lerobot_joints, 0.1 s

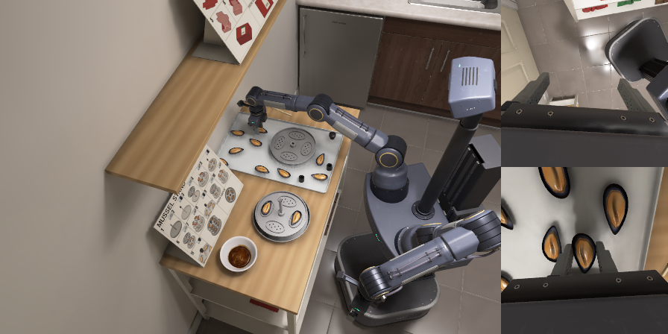R joints 32 58 -11 28 -6 82 -4, 552 -593 50, 0 0 -100, -54 -84 0, 36. L joints -6 2 -21 106 -16 65 -54, 377 343 181, 6 -6 -100, -70 -71 0, 110. Torso joints 512. Base. Camera 664 682 1503, -2 -59 -81, -98 16 -10
{"right_j1.pos": 32.2, "right_j2.pos": 58.0, "right_j3.pos": -11.4, "right_j4.pos": 28.5, "right_j5.pos": -6.2, "right_j6.pos": 81.6, "right_j7.pos": -4.1, "right_grip.pos": 32, "left_j1.pos": -6.2, "left_j2.pos": 2.4, "left_j3.pos": -21.3, "left_j4.pos": 105.7, "left_j5.pos": -15.6, "left_j6.pos": 64.8, "left_j7.pos": -54.4, "left_grip.pos": 100, "t1.pos": 512.1, "forward.pos": 0.0, "left.pos": 0.0, "turn_left.pos": 0.0}

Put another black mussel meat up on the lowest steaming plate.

{"right_j1.pos": 32.2, "right_j2.pos": 58.0, "right_j3.pos": -11.4, "right_j4.pos": 28.4, "right_j5.pos": -6.2, "right_j6.pos": 81.6, "right_j7.pos": -4.1, "right_grip.pos": 29, "left_j1.pos": -6.2, "left_j2.pos": 2.4, "left_j3.pos": -21.3, "left_j4.pos": 105.7, "left_j5.pos": -15.6, "left_j6.pos": 64.8, "left_j7.pos": -54.4, "left_grip.pos": 100, "t1.pos": 512.1, "forward.pos": -0.1, "left.pos": 0.1, "turn_left.pos": 0.0}
